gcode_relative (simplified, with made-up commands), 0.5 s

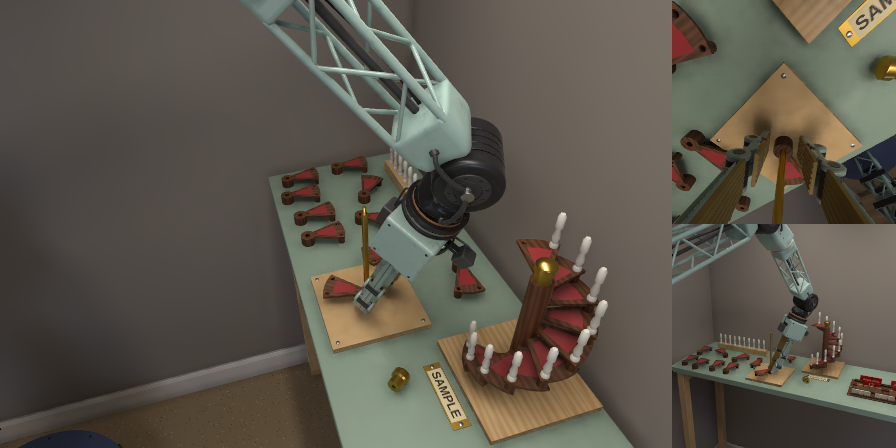R 874 -89 42, -24 33 -91, -80 -60 0, 44. Base. Camera 696 -617 652, 17 76 -63, 96 -27 -7

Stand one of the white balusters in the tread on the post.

G91 G1 X2.6 Y-0.9 Z22.1 A-0.7 B0.1 C1.7 S44.2
